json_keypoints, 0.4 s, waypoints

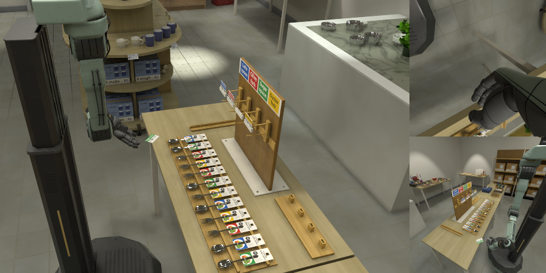R 203 333 23, 77 -58 -28, 19 62 -76, 20, tips 19 37 149, 31 75 150, 8 76 150, -13 49 80. Base. Camera 242 -1398 1201, 15 82 -55, 99 -17 2
{"arm": {"points": [110.7, 402.4, 57.0, 199.0, 320.9, 38.5, 206.4, 345.4, 8.2], "thumb": [19.4, 36.7, 148.9], "index": [30.6, 75.3, 149.7], "middle": [8.3, 75.7, 149.9], "ring": [-13.5, 48.7, 80.0]}, "base": [0.0, 0.0, 0.000]}

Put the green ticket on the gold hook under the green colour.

{"arm": {"points": [98.1, 392.4, 29.2, 208.9, 342.4, 32.7, 210.2, 358.7, -3.6], "thumb": [19.4, 36.2, 148.4], "index": [30.6, 75.4, 149.6], "middle": [8.2, 76.2, 149.4], "ring": [-13.5, 48.8, 80.2]}}
